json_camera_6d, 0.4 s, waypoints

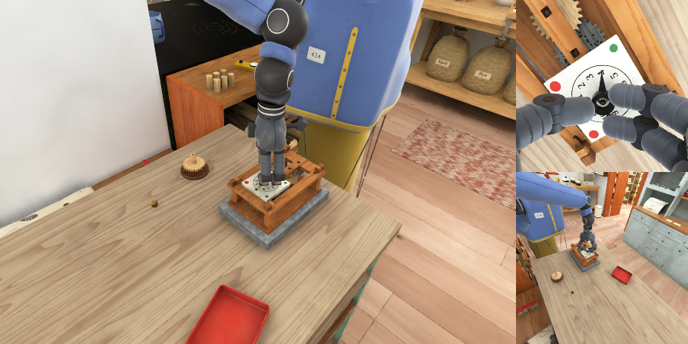R 21 8 827, -4 76 65, 17 65 -74, 8, tips 0 -18 159, 15 15 161, -15 12 161. Base. Camera 687, 4 -76 -65
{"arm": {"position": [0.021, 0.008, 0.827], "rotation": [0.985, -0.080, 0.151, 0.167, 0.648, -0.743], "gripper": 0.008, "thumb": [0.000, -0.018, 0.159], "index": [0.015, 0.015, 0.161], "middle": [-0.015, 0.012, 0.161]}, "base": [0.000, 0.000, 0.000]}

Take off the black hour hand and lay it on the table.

{"arm": {"position": [-0.021, -0.023, 0.813], "rotation": [0.984, -0.086, 0.158, 0.176, 0.648, -0.741], "gripper": 0.000, "thumb": [0.000, -0.014, 0.157], "index": [0.015, 0.010, 0.158], "middle": [-0.015, 0.011, 0.160]}, "base": [0.000, 0.000, 0.000]}
